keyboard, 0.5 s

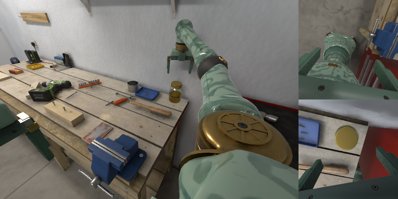R 169 283 707, 2 100 7, 100 -1 -7, 110. L -211 207 85, -1 100 1, 50 -1 87, 110. Camera 502, 0 56 83, 100 0 0

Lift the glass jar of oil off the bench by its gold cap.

R> d1 f63 w20 i1 L> a18 f22 w23 i10 e9 j3
